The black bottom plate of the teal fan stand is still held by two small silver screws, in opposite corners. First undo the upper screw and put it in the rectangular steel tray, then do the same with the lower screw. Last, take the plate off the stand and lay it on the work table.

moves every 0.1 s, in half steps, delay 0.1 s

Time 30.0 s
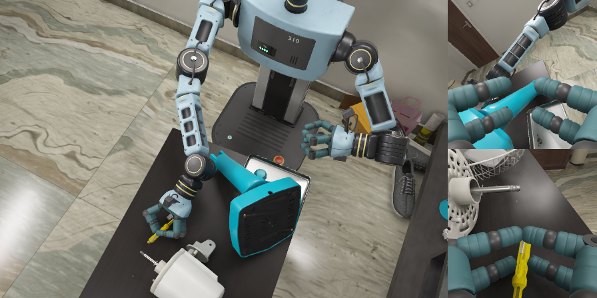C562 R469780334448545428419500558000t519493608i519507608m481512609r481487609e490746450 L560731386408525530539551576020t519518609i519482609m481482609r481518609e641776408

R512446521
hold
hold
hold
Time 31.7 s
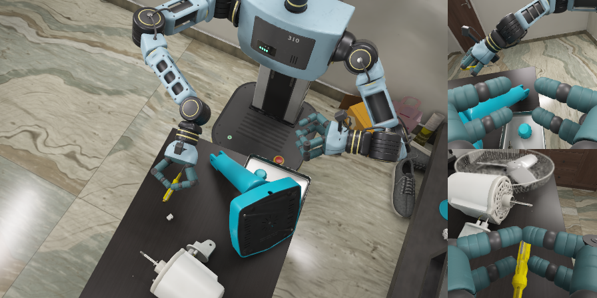C562 R480754357475540412403494524000t519493608i519507608m481512609r481487609e457729474 L557732389408525530535519592020t519518609i519482609m481482609r481518609e643775409

R568438588491434510500e457478592 L486502514542488487500
R574452575491432510500e470478577 L488502513542488487500
R579464567490430508500 L488502513541488485500
R583472559490430508500 L486504514541490485500
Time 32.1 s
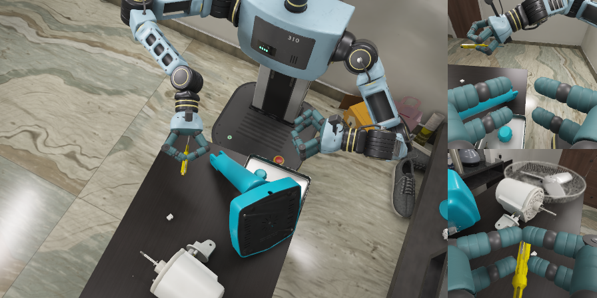C562 R490743371505536407401489490000t519493608i519507608m481512609r481487609e449725489 L555733391408525530530495595020t519518609i519482609m481482609r481518609e645774409

R586476556488430507500 L486504514540488486500
R585478552487432505500 L486504514540488488500
R585478548486432503500 L488504513540488488500
R585476546485432501500 L488504513542488487500
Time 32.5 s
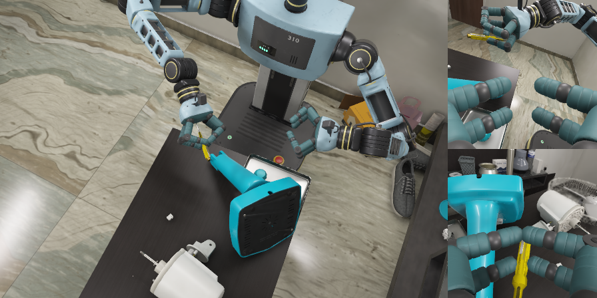C562 R504740380538532413412483455000t519493608i519507608m481512609r481487609e447722496 L552733392408525530523472593020t519518609i519482609m481482609r481518609e646773409

R587476547483432500500 L488504513542488487500
R588476549483430500500 L486502514542488487500
R589476551482430498500 L486502516540490488500
R586478550484430497500 L486502516540490486500
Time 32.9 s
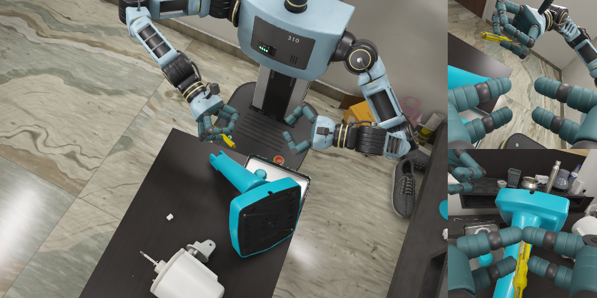C562 R518737388566528430433478429000t519493608i519507608m481512609r481487609e446732493 L550734394408525530514449585020t519518609i519482609m481482609r481518609e648772409

R583478547485434495500 L488504513540490486500
R572480542486440497500 L488504513541488485500
R562484535488452496500 L488504513540488488500
R540490524492468496500 L491502512529492492500
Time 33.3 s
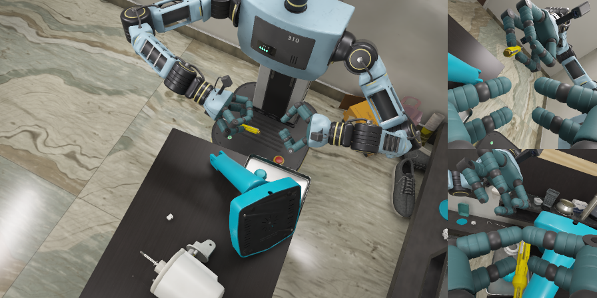C562 R532734395587523455462472412000t519493608i519507608m481512609r481487609e449742485 L548735396408526531505431572020t519518609i519482609m481482609r481518609e649770409

R522494513
hold
hold
L501498502
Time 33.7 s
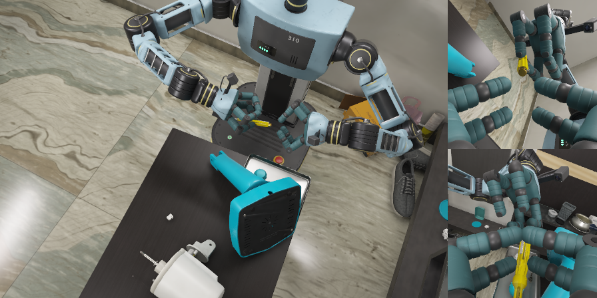C562 R537732398592520467474470408000t519493608i519507608m481512609r481487609e451745480 L547735397408525531500422563020t519518609i519482609m481482609r481518609e649770409

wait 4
R500500500
hold
hold
hold
L496504501475506507500
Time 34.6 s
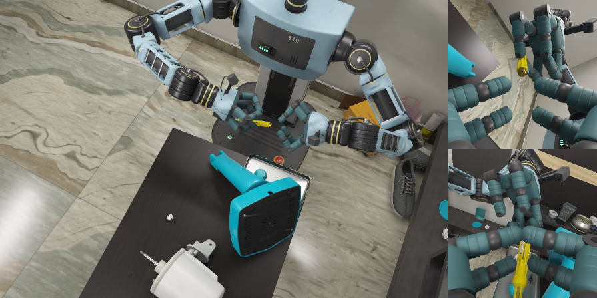C562 R537732398592520467474470408000t519493608i519507608m481512609r481487609e452745480 L547735397408525531500422563020t519518609i519482609m481482609r481518609e649770409

L493508498449514516500
L488512496424520525500
L485512493411524530500
L482510492403526533500
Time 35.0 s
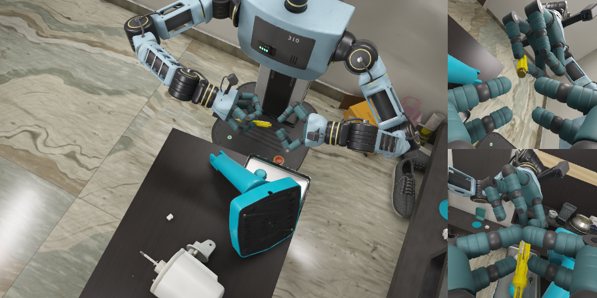C562 R537732398592520467474470408000t519493608i519507608m481512609r481487609e452745480 L546736397408525530509437578020t519518609i519482609m481482609r481518609e647772409

L482508492399528532500
L482506492403526531500
L482504492412524527500
L477504495428520524500
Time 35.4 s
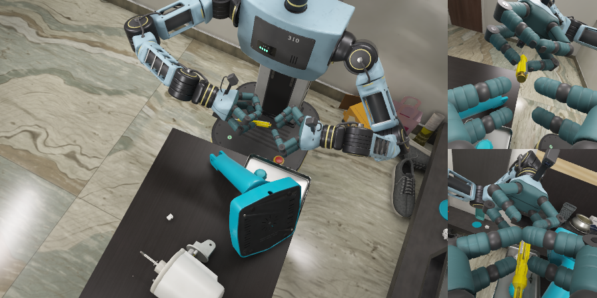C562 R537732398592520467474470408000t519493608i519507608m481512609r481487609e452745480 L543738395408525530528488595020t519518609i519482609m481482609r481518609e641776408

L473504501443516518500
L465506508464510513500
L462508512
L462510514492502503500
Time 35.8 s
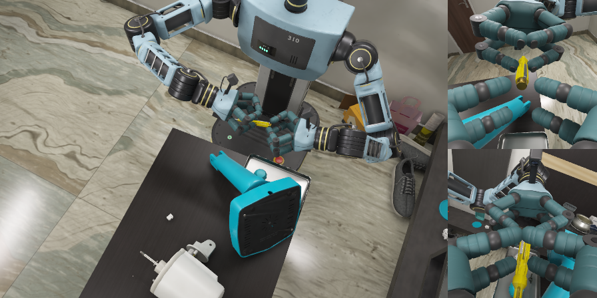C562 R537732398592520467474470408000t519493608i519507608m481512609r481487609e452745480 L539739394408525530536524590020t519518609i519482609m481482609r481518609e636778407

L467508514
L478506510
L488502507
hold
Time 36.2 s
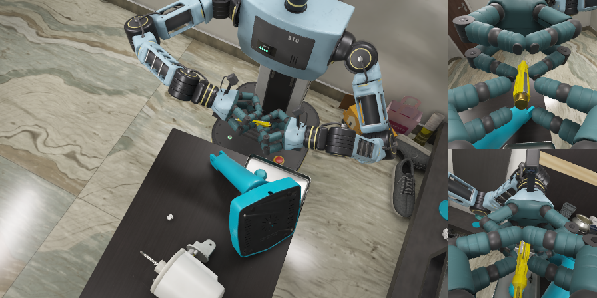C562 R537732398592520467474470408000t519493608i519507608m481512609r481487609e452745480 L534740396408525531537528589020t519518609i519482609m481482609r481518609e633779407

hold
hold
L503498501t500495500i500505500m500505500r500495500
hold
Lt500495500i500500499m500505500r500495500
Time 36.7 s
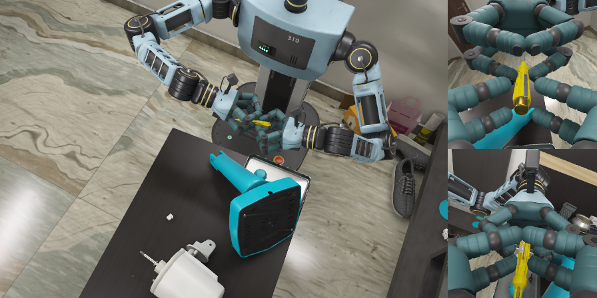C562 R537732398592520467474470408000t519493608i519507608m481512609r481487609e452745480 L533740396408525530537528589019t519517609i519482609m481483609r481517609e633779406

Lt500495500i500499499m500505500r500495500
Lt500501500m500505500r500495500
Lt500501500m500505500r500495500
Lt500502500m500505500r500495500
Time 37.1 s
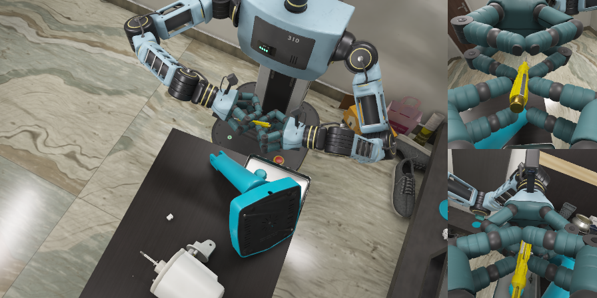C562 R537732398592520467474470408000t519493608i519507608m481512609r481487609e452745480 L533740396408525530537528589014t519512609i519483609m481489609r481511609e633779407

Lm500505500r500495500
L501498502t500497498i500504498m500502498r500498498
Lt500492495i500512493m500509492r500491492
Lt500495500i500505500m500503500r500497500
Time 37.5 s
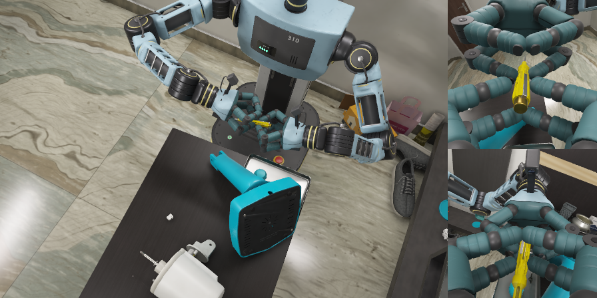C562 R537732398592520467474470408000t519493608i519507608m481512609r481487609e452745480 L533740396408525530537528589014t519514609i519483609m481493609r481507609e633779407

Lt500499500i500501500m500502499r500498499
Lt500494495i500510493m500510492r500490492
Lt500488488i500518483m500518481r500482481
Lt500486487i500520480m500520478r500480478
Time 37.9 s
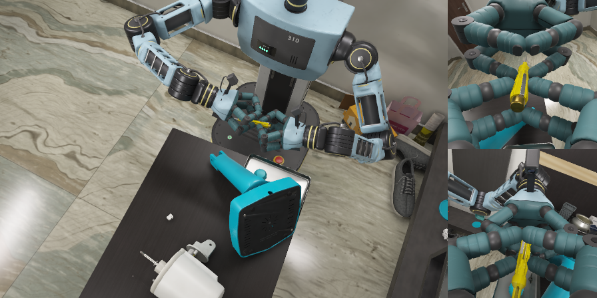C562 R537732398592520467474470408000t519493608i519507608m481512609r481487609e452745480 L534740396408525530537528589008t519511608i519486608m481494609r481506609e633778406

Lt500487489i500519482
Li500519483m500520480r500480480
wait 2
Ri500499499r500502498
Rt500496501i500504500m500501499r500499499
Rt500488501i500512501m500507500r500494500
Rt500486501i500515501m500509500r500491500
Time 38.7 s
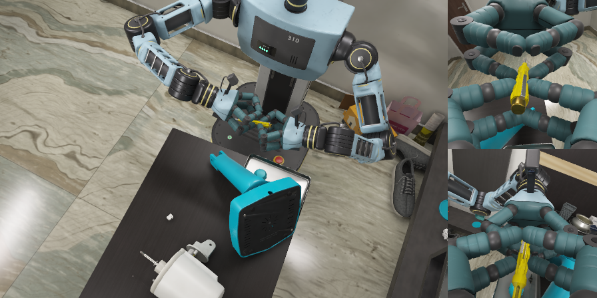C562 R537732398592520467474470408000t519493608i519507608m481513610r481486609e452745480 L533740396408525530537528589006t519510607i519488607m481495608r481505608e633778406

Rt500488500m500508500
hold
hold
hold
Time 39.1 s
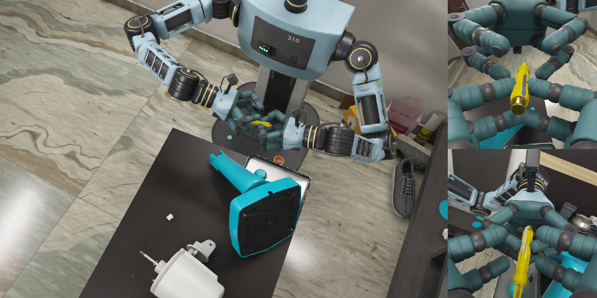C562 R537732398592520467474470408027t519478609i519521609m481522610r481478609e452745480 L533740396408525530537528589006t519510607i519488607m481495608r481505608e633778406

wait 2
R495484510t500495503i500506503m500506503r500495503e496486506 L512496498
R485466518t500484514i500519517m500519517r500481517 L523492494
R466448519498510505500t500474521i500523521m500523521r500478521 L537488491
R448442510497524510500t500480517i500518516r500482516 L548486487
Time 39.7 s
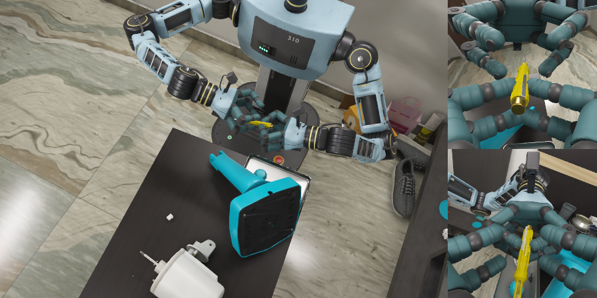C562 R536731399592520467474470408041t519471614i519528615m481528615r481472614e451744481 L535740396408525531537528589006t519510607i519488607m481495608r481505608e634778407

R433454490495542517500t500489508i500513508m500513508r500487508 L562482482
R423472470496556518500t500497502 L573480478
R418488455495564523500i500504501 L582476475
R420496448496568525500m500501500 L586474473
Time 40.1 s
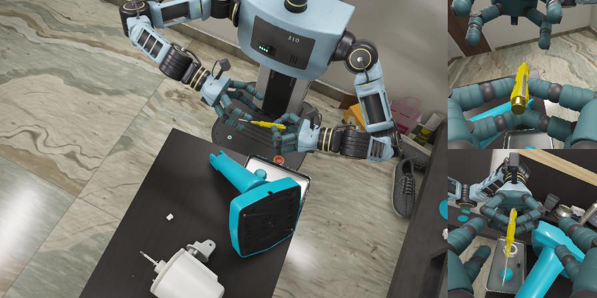C562 R525724397580527447457465417082t519450631i519549631m481549631r481451631e447734490 L545737392408525530537528589006t519510607i519488607m481495608r481505608e640777408

R433508450499570526500 L590474474
R455520457501570525500e516402526 L592474473
R490542467502570525500 L592474473
R522560477505570526500 L592474471
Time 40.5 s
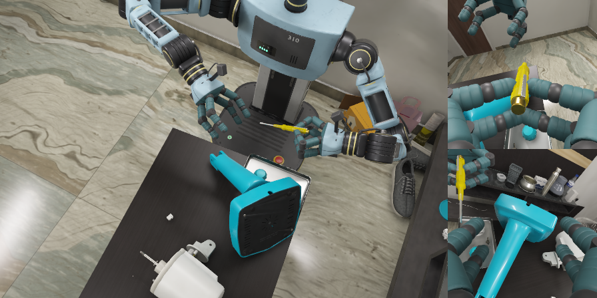C562 R515725389555535425437458434083t519450631i519550631m481550631r481450631e447724494 L557734388408525530537528589006t519510607i519488607m481495608r481505608e645775410

R550572484507570525500 L592474471
R564578488508572523500 L590474472
R572580487507574521500 L586476473
R574582488507572521500e633456367 L580476475
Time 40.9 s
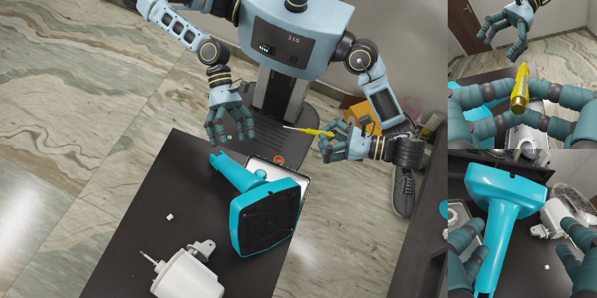C562 R519737385519545413423451458083t519450631i519550631m481550631r481450631e455711487 L572730383408525530537528589006t519510607i519488607m481495608r481505608e650772411

R573578491509566520500 L571478479
R564572494511558517500 L558482483
R546550498507542512500 L537486491
L518492498
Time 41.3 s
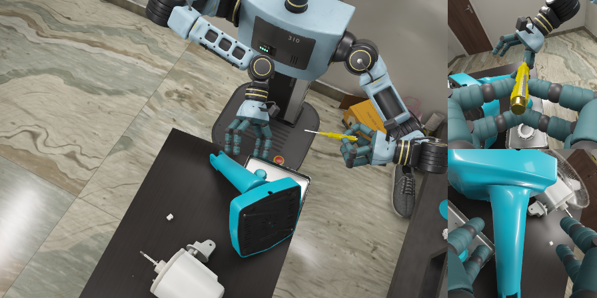C562 R530749382482550415418445485083t519450631i519550631m481550631r481450631e475705468 L584727379408525530537528589006t519510607i519488607m481495608r481505608e652769411

R510512505
hold
hold
hold
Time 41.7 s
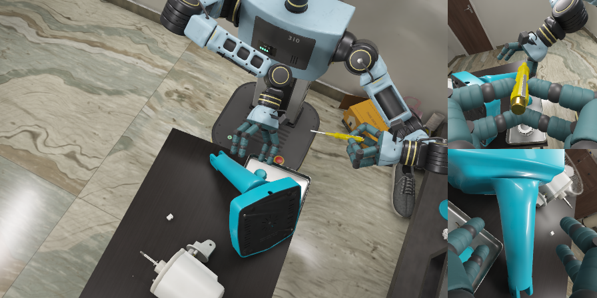C562 R533753383472550418419442493083t519450631i519550631m481550631r481450631e483706463 L586726379408525530537528589006t519510607i519488607m481495608r481505608e653768411

R496510482
R489522464
R481540437500502500500
R477550417
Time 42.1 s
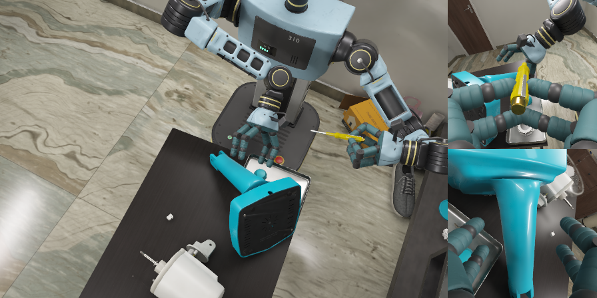C562 R532754380472550418419442493083t519450631i519550631m481550631r481450631e484707462 L586726379408525530537528589006t519510607i519488607m481495608r481505608e653768411

R474554411
R473554414500500500500
R476546428
R479538442
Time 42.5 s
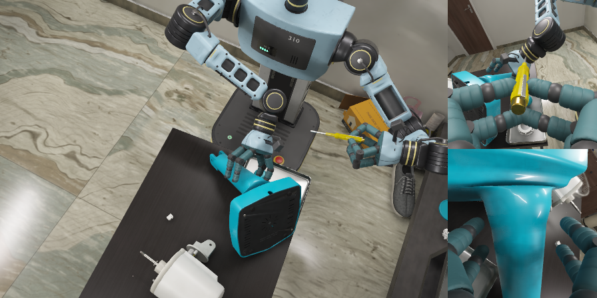C562 R529762367471551419419442493083t519450631i519550631m481550631r481450631e487714457 L586726379408525530537528589006t519510607i519488607m481495608r481505608e653768411

R483526457
R486520467 Lt500487490i500519482
hold
R495506491
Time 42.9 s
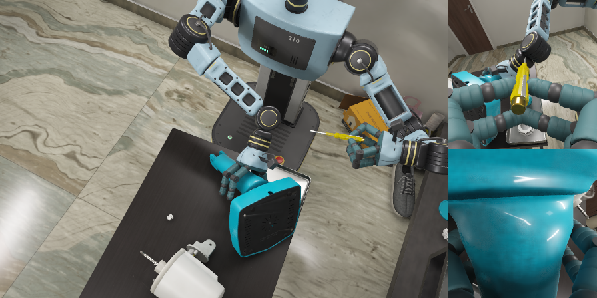C562 R526768358471551419419442493083t519450631i519550631m481550631r481450631e489719454 L586726379408525530537528589006t519510607i519488607m481495608r481505608e653768411

hold
hold
hold
Rt500504500i500497500r500503500
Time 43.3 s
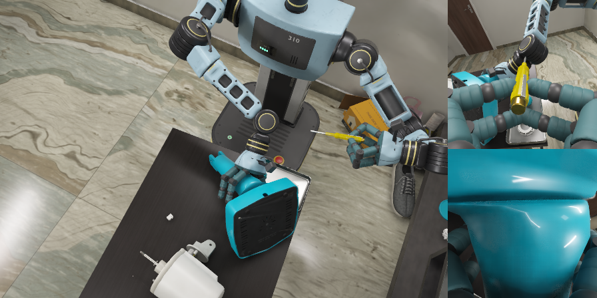C562 R525769357471551419419442493083t519450631i519550631m481550631r481450631e489719454 L586726379408525530537528589006t519510607i519488607m481495608r481505608e653768411

Rt500505500i500495500r500505500
Rt500505500
Rt500505496i500495498r500505498
Rt500505493i500495495r500505495
Rt500505491i500494491r500506491
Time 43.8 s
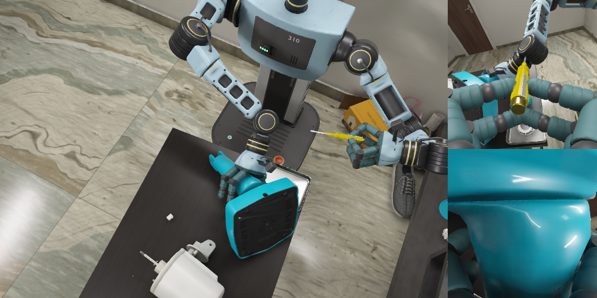C562 R525769357471551419419442493070t519457629i519544630m481550631r481456630e489719454 L586726379408525530537528589006t519510607i519488607m481495608r481505608e653768411

Rt500505492i500495491r500505491
Rt500506493i500495492r500505492
Rt500506494i500494493r500506493
Rt500506494i500494494r500506494
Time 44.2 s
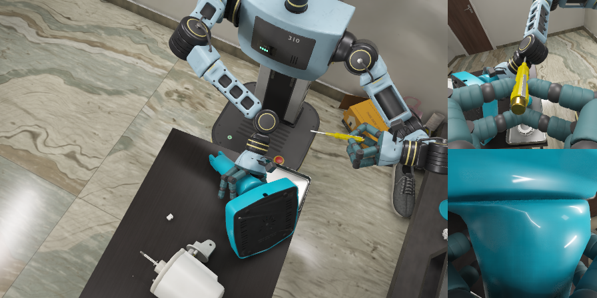C562 R525769357471551419419442493056t519465619i519537621m481550631r481463621e489719454 L586726379408525530537528589006t519510607i519488607m481495608r481505608e653768411

Rt500506494i500493494r500507494
Rt500505495i500494494r500506494
Rt500504496i500495495r500505495
Rt500503497i500501500r500504496
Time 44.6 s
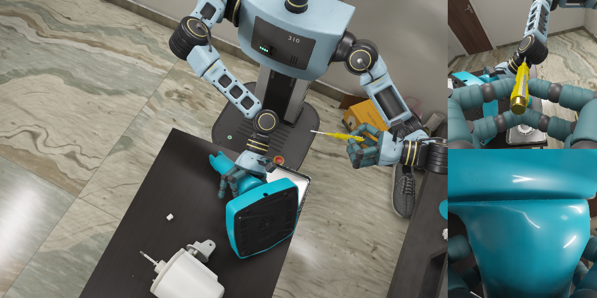C562 R525769357471551419419442493041t519472612i519530614m481550631r481471613e489719454 L586726379408525530537528589006t519510607i519488607m481495608r481505608e653768411

Rt500503498i500502502
Rt500500501r500503498
Rt500499501r500503498
Rr500504498
Rr500504499
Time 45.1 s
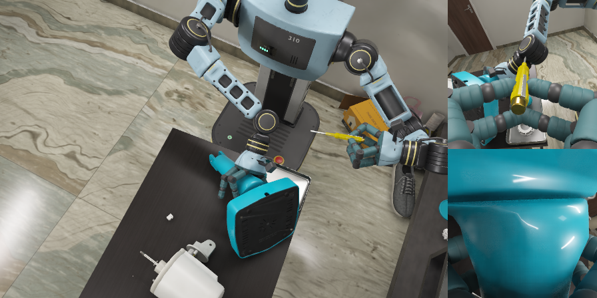C562 R525769357471551419419442493041t519473611i519531615m481550631r481476609e489719454 L586726379408525530537528589006t519510607i519488607m481495608r481505608e653768411

Rr500505500
Rr500505500
Rr500505500
Rr500505500
Rr500505500
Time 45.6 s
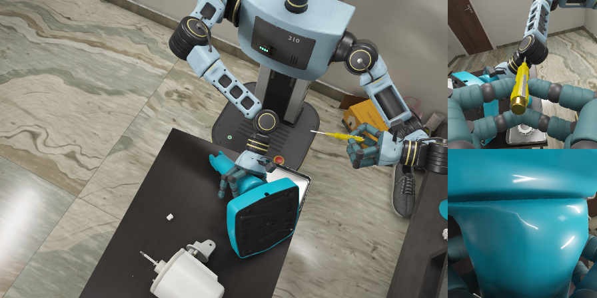C562 R525769357471551419419442493041t519473611i519531615m481550631r481481609e489719454 L586726379408525530537528589006t519510607i519488607m481495608r481505608e653768411

Rr500505500
Rt500502499i500497499m500495501r500502499
Rt500510495i500483493m500471499r500511492
Rt500516490i500473484m500451490r500518483
